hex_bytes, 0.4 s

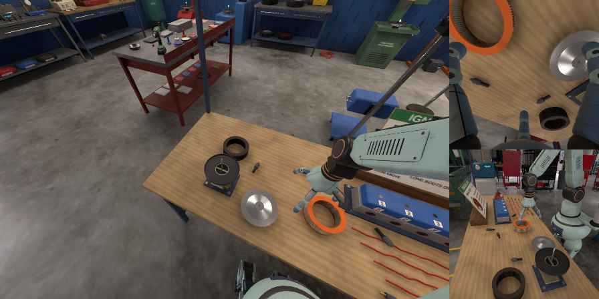R 315 542 223, -1 100 1, -96 -1 27, 142, tips 0 -91 141, 79 45 141, -79 45 142. Base. Camera 709, 0 78 62, 100 0 0

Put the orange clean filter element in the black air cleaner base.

86A3E29DF8147F2818000800800800800800800800800800800800800
